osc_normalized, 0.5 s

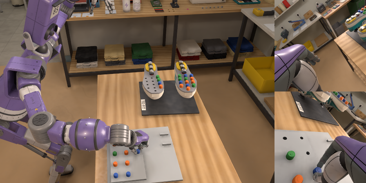R 558 -466 34, 3 3 -100, 74 67 4, 5, tips 15 32 124, 16 59 125, 7 44 70, -10 41 62. L 421 330 358, 0 0 -100, -100 0 0, 96, tips 15 12 123, 21 -106 124, 4 -106 125, -13 -107 122. Base. Camera 494 -1205 911, 7 79 -60, 100 -10 -1

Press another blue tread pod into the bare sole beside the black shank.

[0.000, 0.000, 0.068, 0.000, 0.000, 0.000, 1.00, 0.000, 0.000, 0.000, 0.000, 0.000, 0.000, 0.001, 0.001, -0.019, 0.000, 0.008, -0.024, 0.000, 0.000, 0.000, 0.000, 0.000, 0.000, -1.00, 0.000, 0.000, 0.000, 0.000, 0.000, 0.000, 0.000, 0.000, 0.000, 0.000, 0.000, 0.000, 0.000, 0.000, 0.000]
